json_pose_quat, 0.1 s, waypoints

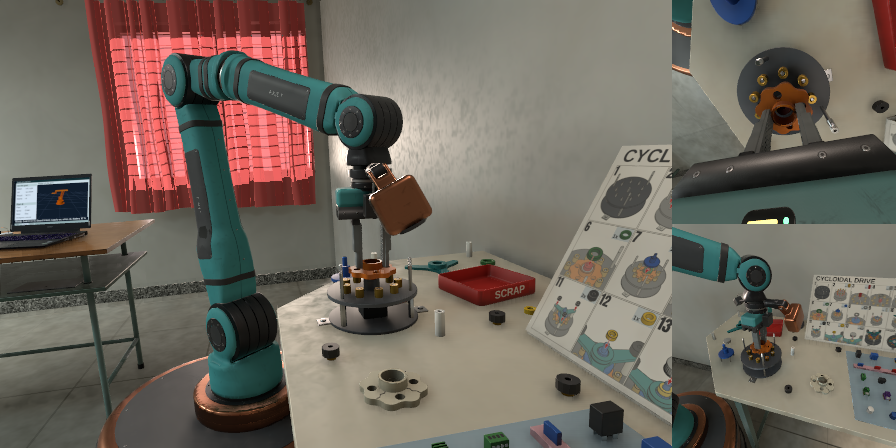R 412 -232 100, -2 -1 -100, 97 26 -3, 33. Camera 490 -923 282, -19 97 -17, 98 18 -6
{"arm": {"position": [0.412, -0.232, 0.100], "rotation": [0.007, -0.610, -0.792, 0.011], "gripper": 0.033}}

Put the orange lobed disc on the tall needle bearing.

{"arm": {"position": [0.413, -0.231, 0.093], "rotation": [0.016, -0.610, -0.792, 0.024], "gripper": 0.000}}
